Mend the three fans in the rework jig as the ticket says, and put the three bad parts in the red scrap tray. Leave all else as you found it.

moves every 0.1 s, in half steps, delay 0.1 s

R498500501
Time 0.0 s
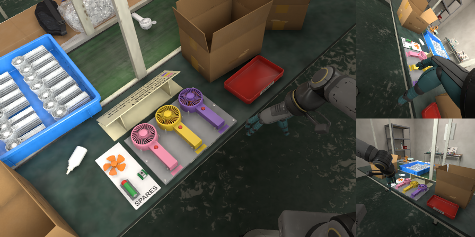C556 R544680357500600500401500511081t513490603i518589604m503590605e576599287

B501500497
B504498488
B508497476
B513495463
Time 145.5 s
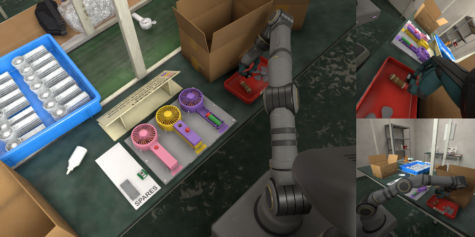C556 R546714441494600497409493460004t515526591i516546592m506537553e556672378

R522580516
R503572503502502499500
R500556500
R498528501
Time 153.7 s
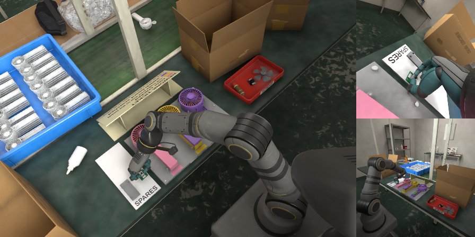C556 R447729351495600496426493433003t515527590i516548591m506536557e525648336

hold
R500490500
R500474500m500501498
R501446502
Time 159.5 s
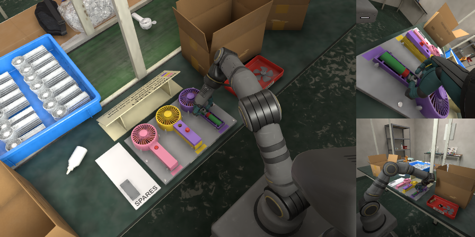C556 R501725409495600496421493440015t514519590i514556592m506537561e535653357

hold
Rt499498502
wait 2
R497486505
R494470508t500499501
R492456509
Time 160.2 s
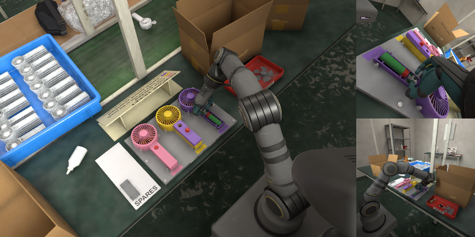C556 R501725409495600496421493440016t513518591i514556592m506537562e536653357

R494456508t501504499
R495470506t501504499
hold
hold
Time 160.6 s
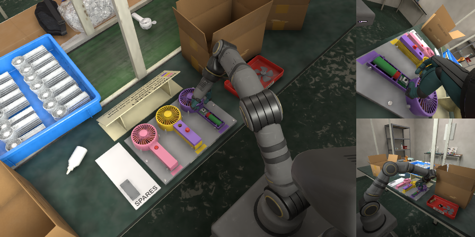C556 R500718410495600496421493440014t514520591i514556592m506537562e536653357

Rt500501500
hold
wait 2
R496480493i500501500
R488462483
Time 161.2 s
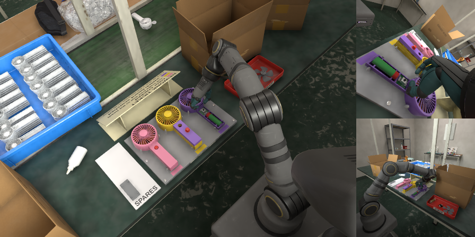C556 R500717410494600496421493440012t514522591i514556592m506537562e536653357

R467460454503496497500
R447474425505492494500
R431488402506490494500
R430494398505490494500
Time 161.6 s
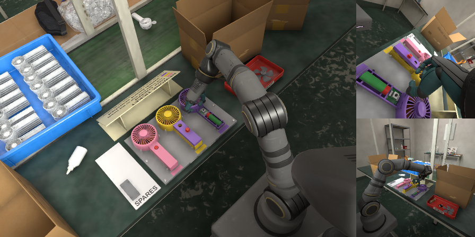C556 R493712402497600498422496437013t514522591i514557592m506537562e537649351

R444498415505492494500
R457500438503494495500
R477500467
R489498487
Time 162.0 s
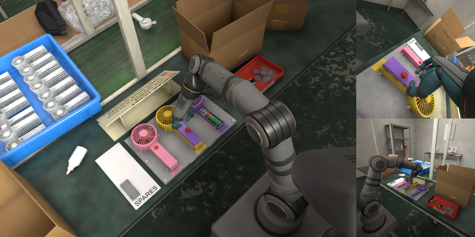C556 R484712387500600500425500434013t514522591i514557592m506537562e538644341

hold
hold
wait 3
R513512494495500506500
R523524486492500509500
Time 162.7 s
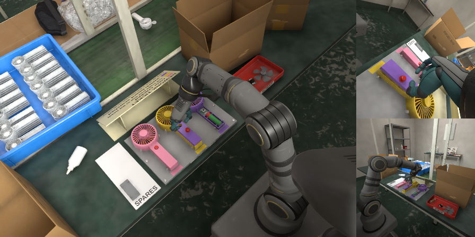C556 R483711387500600500425500434013t514522591i514557592m506537562e538644341

R523532486
R513530494
R504522499
hold
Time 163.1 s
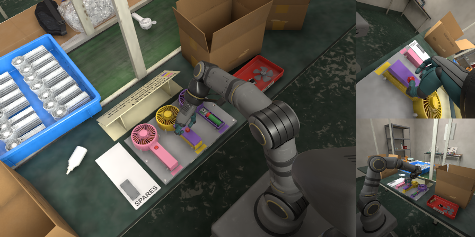C556 R486716384496600497425495434013t514522591i514557592m506537562e539644340

hold
hold
Rt500503500i500497500
Rt500505500i500495500
hold
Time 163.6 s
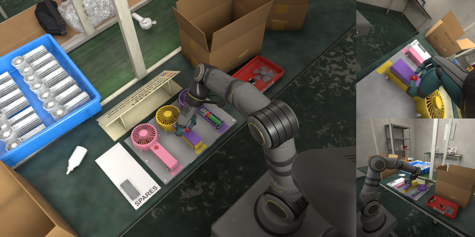C556 R486717384496600497425495434011t514523591i514556592m506537562e539644341

Ri501495500
Ri501495500
Ri501495500
Rt500497500i500495500
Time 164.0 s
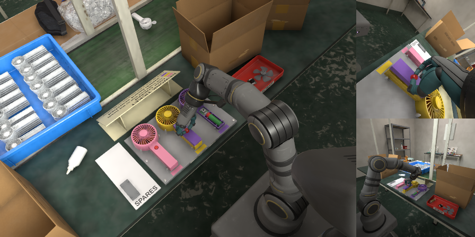C556 R486717384496600497425495434005t514526591i515551592m506537562e539644341

Rt501500499i500499499
Rt501503498i500498498m500500498
Rt501507497i501497497m500500497
hold
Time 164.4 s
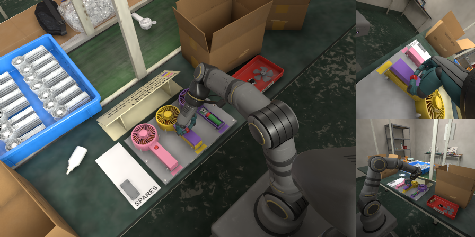C556 R486717384496600497425495434005t515526590i515549591m506537561e539644341

Rt500507497i501495498m500500497
Rm500500497
hold
Rm500500497
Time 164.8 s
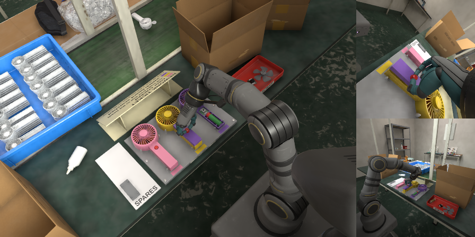C556 R486717384496600497425495434004t515526590i516549591m506537557e539644341

hold
R501498502
R501488504m500500498
R506480511
R521478533
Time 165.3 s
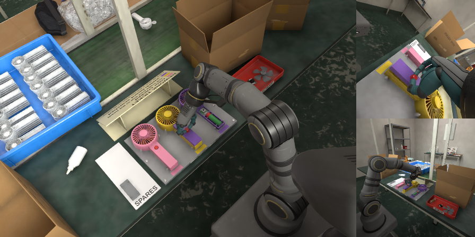C556 R486716385496600497425495434004t514526590i516549591m506537554e539644341

R536486560e486514528
R549494583
R554500590
R554506592
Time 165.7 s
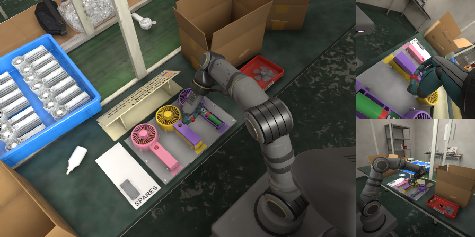C556 R493714395496600497425495434004t514526590i516549591m506537554e537646345

R550514585
R536526560
R521532533
R508524512
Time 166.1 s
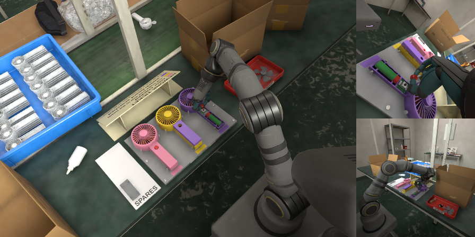C556 R501717408496600496425495434004t514526590i516549591m506537554e536652355

R501512504500500500500
R501502502
hold
hold
hold
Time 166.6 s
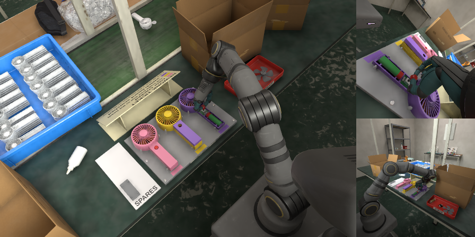C556 R501719409496600496425495434004t514526590i516549591m506537554e535653357

hold
R500512500
R500522500
R500526500
R500520500
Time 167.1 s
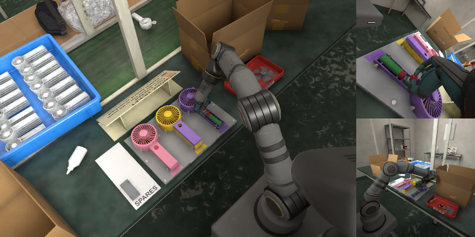C556 R501722409496600496425495434004t514526590i516549591m506537554e535654357

hold
R500506500
hold
hold
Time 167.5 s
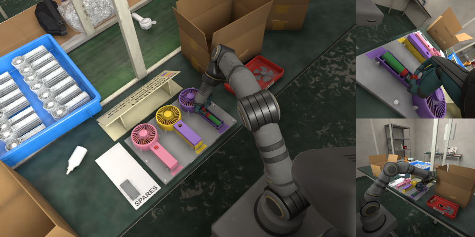C556 R501723409496600497425495434004t514526590i516549591m506537554e535654358

Rt500503499i500497499
R500500500t500500501i500499500
Rt500499500i500501500
Rt500498500i500502500
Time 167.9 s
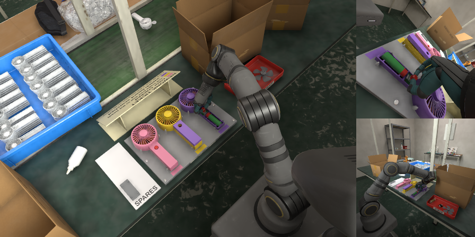C556 R501723409496600497425495434005t514526591i515549591m506537554e535654358

Rt500497500i500503500
Rt500497500i500503500
Rt500496500i499506500m500500503
Rt500498500i499506500m500500505
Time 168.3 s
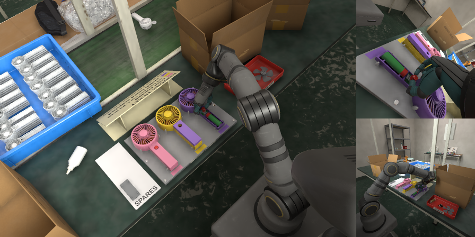C556 R501723409496600497425495434009t514523591i515552591m506537554e535654358

Rm500499506
Rm500500505
Rm499500504
hold
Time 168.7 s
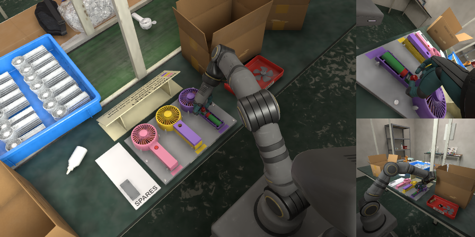C556 R501723409496600497425495434013t514521591i514557591m506536560e535654358

hold
Rm500500501
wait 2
R500482500
R500466500
R501454502
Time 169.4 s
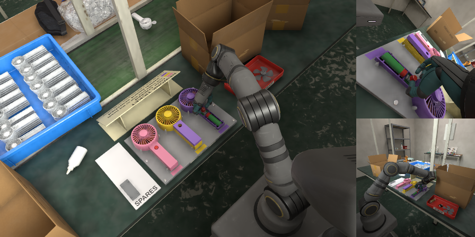C556 R501722409496600496425495434013t514521591i514557591m505536562e535654358

R501458502
R501472502
R500486500
hold
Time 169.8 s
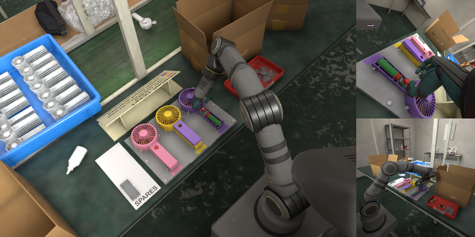C556 R501716409496600497425495434013t514521591i514557591m505536562e536653356

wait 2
Rt500500501i500501502
Rt500495507i499507509m500501510
Rt500484513i500519513m499511528
Rt501475512i502525511m498537540
Rt499474506i503521504m499549532
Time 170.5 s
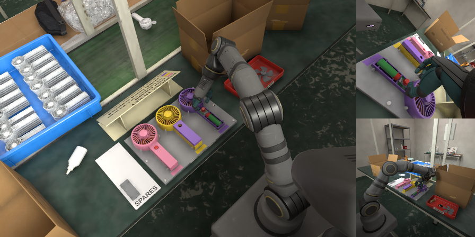C556 R501715409496600497425495434023t514516597i513566600m505537573e536652356

Rm500537516
Rt498491499i503506499m500521502
Rm500511499
Ri501502500
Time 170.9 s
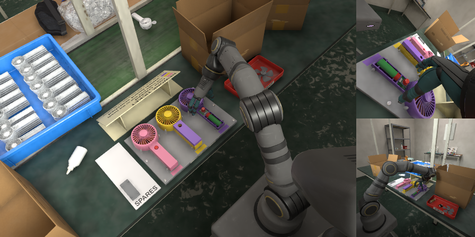C556 R501715409496600497425495434081t513491604i517587605m504583606e536652356

Rt500505501i500496501m500498500
R496486493t500511501i500490501m500489500
R490470482t500513501i500488501m500487500
R472466452502500499500t500513500i500488500m500488500
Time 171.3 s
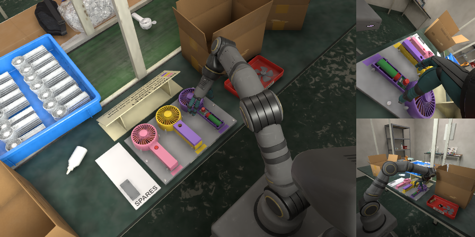C556 R501715409496600496425495434077t513494604i518584605m504584605e536652356

R456476422503500497500t500511500i500489500m500488500
R442490397505500494500t500503500i500498500m500498500
R440496391505500494500t501517499i500490500m500493500
R450498407t500503500i500497500m500497500
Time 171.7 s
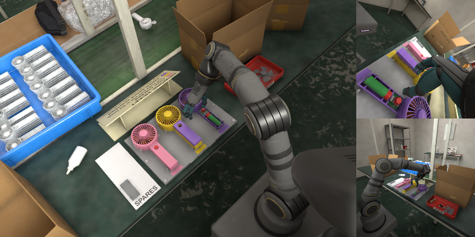C556 R495711398498600498425497434051t513508605i518571606m504571605e538646346

R461498430501500497500t500510499i500493500m500496500
R477500461t499496500i500501500m500499500
R490500482i500501500
Rt500495500
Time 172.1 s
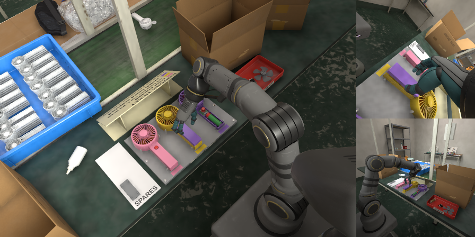C556 R487710384500600500425500434039t513516604i518566606m504568605e541642338

hold
hold
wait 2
R501514502
R501530502
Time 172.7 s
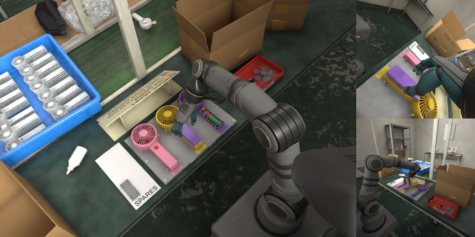C556 R487711383500600500425500434044t513511604i518568606m504568605e541642337

R501540502500502500500
R500536500
R500522500
hold
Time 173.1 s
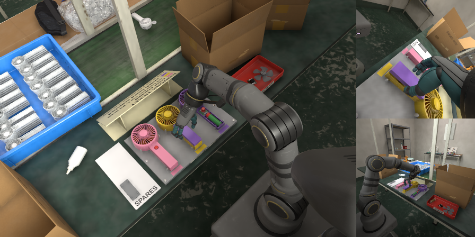C556 R487716383500600500424500434044t513511604i518568606m504568605e540643339

hold
hold
Rt500503500i500497500m500497500
Rt500506500i500495500m500495500
Ri500495500
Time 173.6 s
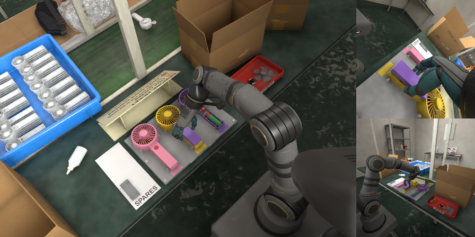C556 R487717383500600500424500435042t513512604i518567606m504566605e540643339

Rt500505500i500494500m500495500
Rt500504500i500494500m500495500
Rt500504500i500494500m500495500
Rt500499500i500498499m499500500
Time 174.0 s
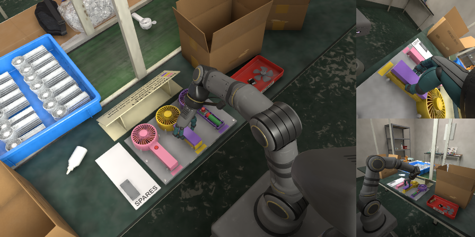C556 R487717383500600500424500435032t513516604i518560606m504561605e540643339

Rt500506499i500496499m500499500
Rt501512498i500493498m500498499
Rt501517497i500490498m500496499
Rt501515497
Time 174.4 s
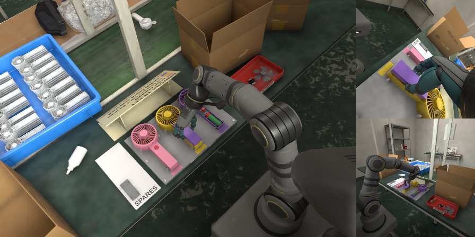C556 R487717383500600500424500435030t513517604i518559605m503560605e540643339

Rt501515496i499489497m500494498
hold
hold
R504484507
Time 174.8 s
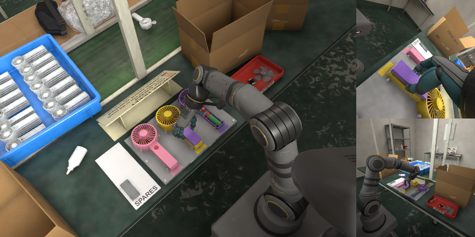C556 R487717383500600500424500435029t513518604i517559605m503560605e540643339

R513472515
R542470539
R570482562
R593494582e492514536
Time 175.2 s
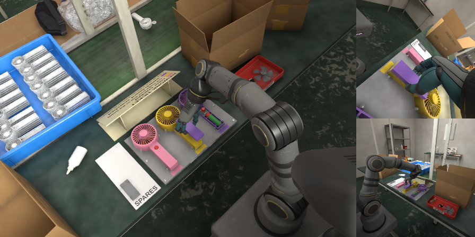C556 R491713387500600500424500435029t513517604i517559605m503560605e541643339

R596502585
R576518568
R549530543
R521528521
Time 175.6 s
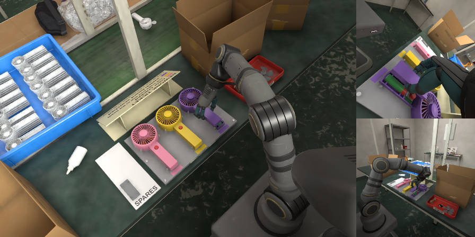C556 R506715400500600500424500434029t513517604i517559605m503560605e540646346

hold
R501504502
hold
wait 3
R501510502
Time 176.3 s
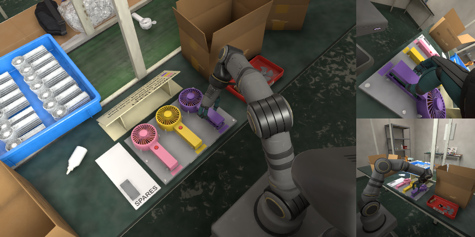C556 R508718402500600500424500435029t513517604i517559605m503560605e539647348

R503522501
R503526501
R500522500
hold
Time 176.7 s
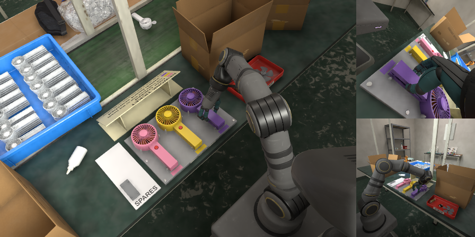C556 R508721402500600500424500435029t513517604i517559605m503560605e538647349

R500506500
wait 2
R500502500t501508499i500495499m500498500
R500500500t500499500i500499500m500499500
Ri500501500m500501500
Rt500499500i500502500m500502500
Rt500499500i500502500m500503500
Rt500498500i500503500m500503500
Rt500497500m500503500
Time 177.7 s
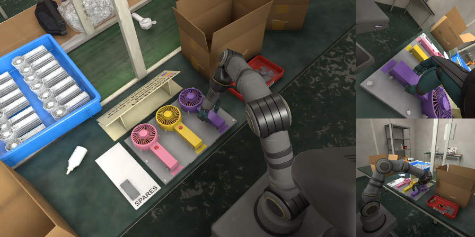C556 R508722402500600500424500435034t512515604i517560605m503561605e538648349

Ri500502500
Rt500499500i500503500m500502500
hold
R501490502
R501482502t501501500m500501500
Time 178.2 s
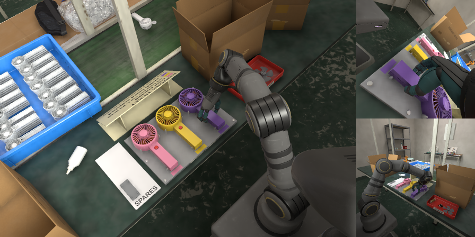C556 R508722402500600500424500435040t512512604i517565605m503565605e538648349

R501476502
R501478502
R501484502
hold
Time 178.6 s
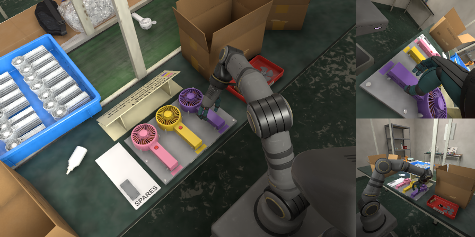C556 R508718402500600500424500435040t513513604i517565605m503565605e539647349

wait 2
Rt500503500i500498500m500497500
Rt500508500i500492500m500492500
Rt500512500i500488500m500488500
Rt500506500i500494500m500495500
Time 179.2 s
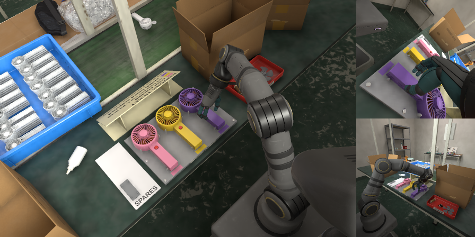C556 R508717402500600500424500435035t513516604i517563605m503563605e539647349

Rt501510498i500494499m501497499
Rt500499500i500498500m500498500
Rt500502500i500497500m500496500
Ri500499500m500499500
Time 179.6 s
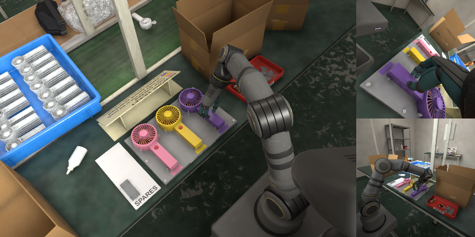C556 R508718402500600500424500435017t513525603i517554605m504556605e539647349

Rt501518494i500488496m500495498
Rt499500500i501500500m500499500
Rt500505499i500497499m500498500
Rt502513495i499491497m500494498
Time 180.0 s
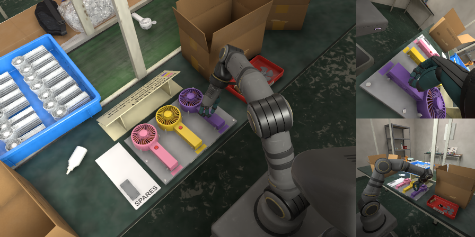C556 R508718402500600500424500435003t513533602i518547603m503552604e539647349

Rt500499500i500501500m501500500
Rt499493502i500506502m500502501
hold
hold
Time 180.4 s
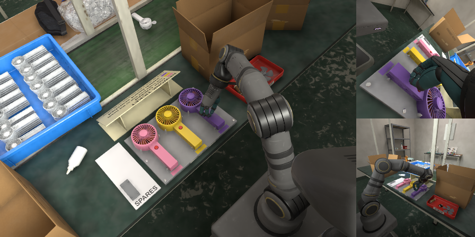C556 R508717402500600500424500435004t513533602i517548604m504551604e539647349

R500504500t500497501
R500508500
R500510500
R501510502
